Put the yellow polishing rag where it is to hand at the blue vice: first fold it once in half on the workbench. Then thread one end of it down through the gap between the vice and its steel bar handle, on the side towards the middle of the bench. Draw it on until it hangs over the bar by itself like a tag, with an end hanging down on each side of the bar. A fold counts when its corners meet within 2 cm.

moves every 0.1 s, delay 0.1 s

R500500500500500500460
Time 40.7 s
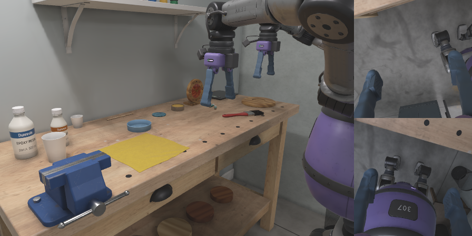C517 R584534507500600500569500572100e644493558 L528540426500600500569500572100e559484352

R498503500500498501460 L496503506501504500500
R495507499501495503460 L490509514503511500500
R493511499502493504460 L485513520505515500500
R492512498502491504460 L483515523506517500500
R492512498501491504466 L483515524506518501500
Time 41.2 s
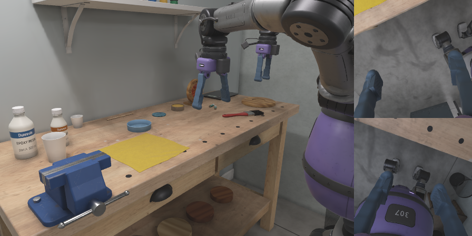C517 R581538506495600502562502579052e643495558 L522545434501600506583496556100e551487356

R492512498501491504500 L483515524506518501500
R492512499502491505500 L483514524506517500500
R492512498502492505500 L483514524507517500500
R492512498501492504500 L483515524507518501500
R492512498501491504500 L483515523506518501500
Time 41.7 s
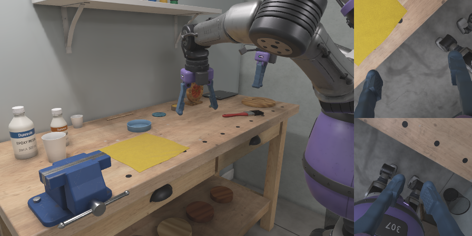C517 R577544505487599503549504587026e642498559 L514552446504599516596492528100e543490362

R492512499502491505500 L483514523506517501500
R493512499502492505500 L484514524506517501500
R492512498501492505500 L484514524506518500500
R492512498501491504500 L483514524507518500500
R492512498502491504500 L483514523507517501500
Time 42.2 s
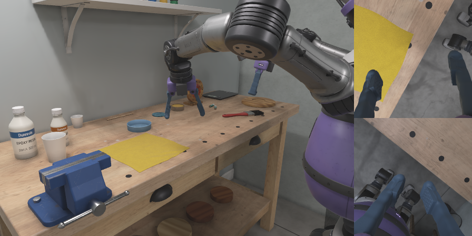C517 R573551504478597503534505594026e641502560 L504560459511597524599491493100e534493374

R492511498502491505500 L484514523506517501500
R492511498501492505500 L484514523506517501500
R492512498501492504500 L484515524506517500500
R492512498502491504500 L483515523506518500500
R492512498502491505500 L483514523507518501500
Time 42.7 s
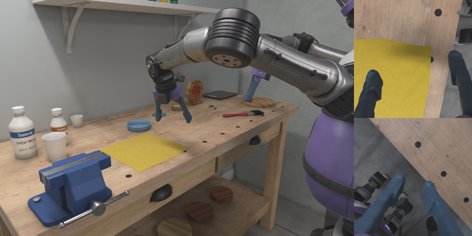C517 R568558503469595502515503599026e639507561 L494569473520593530590494457100e525499391

R492512498501492505500 L485514522507517501500
R493512498501492504500 L486516520506517501500
R493511498502491504500 L489521516504513501500
R492511498502491505500 L493527510502507500500e496511521
R493510498501493504500 L496527505e499503517
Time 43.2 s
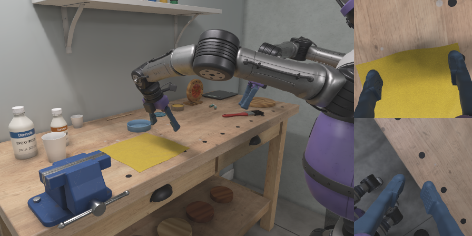C517 R564565502461592499499501600026e639512562 L488580482528591531576499435100e521508405

R495508499501494503500 L498524502501500501500e501497513
R497505499501496502500 L499516500e501497508
L500507500
L500501500500500500500
R500500500 L501500500
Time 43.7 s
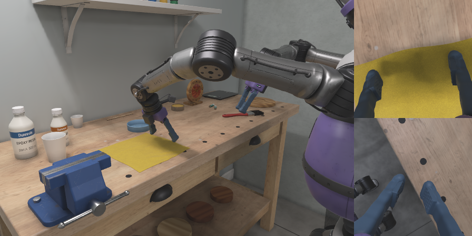C517 R562567502458591497493499600026e639514563 L487587483528591532576500435100e521508409

hold
L500504500
L500511500e501498507
L501514500e501496511
L500510501e502497507
L500506500e501499505
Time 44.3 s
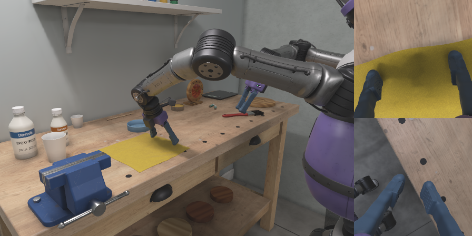C517 R562567502458591497493500600026e639514563 L488592483528591532576500435100e521507413

Le501499502
hold
hold
L500502500
L500504500
hold
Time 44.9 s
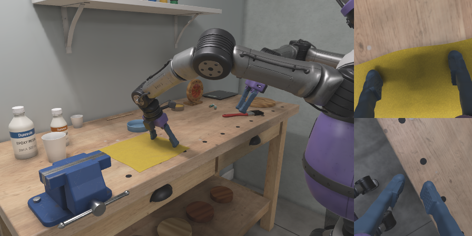C517 R562567502458591497493500600026e639514563 L487593483528591532576500435100e522507413

hold
L509504505
L517504510e500498499
L523504514e500500497
L526504516e499503495
L528504517e500500499
